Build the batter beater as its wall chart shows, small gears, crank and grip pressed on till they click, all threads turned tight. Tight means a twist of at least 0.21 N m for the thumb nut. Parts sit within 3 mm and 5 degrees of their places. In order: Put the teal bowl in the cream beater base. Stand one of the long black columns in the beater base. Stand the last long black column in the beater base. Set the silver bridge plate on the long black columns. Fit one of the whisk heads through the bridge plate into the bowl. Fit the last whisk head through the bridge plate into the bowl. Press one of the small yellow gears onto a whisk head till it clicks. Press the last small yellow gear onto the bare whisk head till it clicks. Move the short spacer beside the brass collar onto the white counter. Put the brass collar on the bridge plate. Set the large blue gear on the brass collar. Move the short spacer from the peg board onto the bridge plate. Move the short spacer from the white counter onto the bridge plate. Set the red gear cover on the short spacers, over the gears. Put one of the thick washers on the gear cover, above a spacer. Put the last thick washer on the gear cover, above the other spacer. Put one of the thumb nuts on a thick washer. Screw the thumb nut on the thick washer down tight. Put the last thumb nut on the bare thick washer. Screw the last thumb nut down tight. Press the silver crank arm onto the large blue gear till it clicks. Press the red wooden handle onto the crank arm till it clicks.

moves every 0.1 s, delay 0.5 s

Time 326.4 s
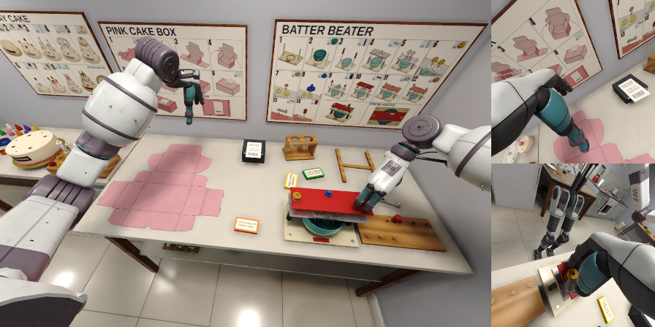C548 R607647331499600501428500430031t522532653i534583654m509583655e666568254 L455607411500600500488500401119t521513652i530370654m506370654e388611309

Rt501507498i499497499m500498499
Rt502514496i498494497m500495497
Rt502517495i499492497m500493497
Rt502514496i499493498m500495498
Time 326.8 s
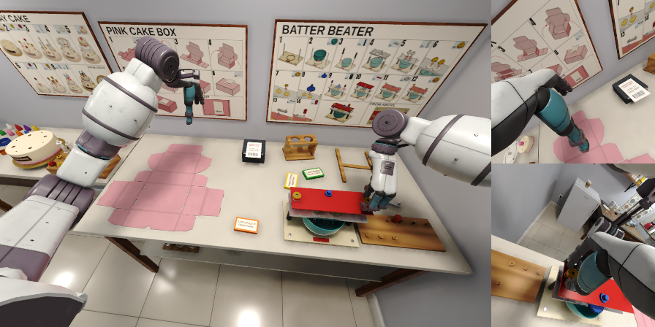C548 R607647331500600500479500402023t521535653i534579655m509578655e661569265 L455607412500600500487500401119t521513652i530370654m506370654e388611309

R500499499500511499500t502512497m500496499
R500499499500529500500t501509498i499495499m499497499
R500499499500543501500t501511498i499494499
R501499499500548501500t501513497i499493498m500496498e515495467
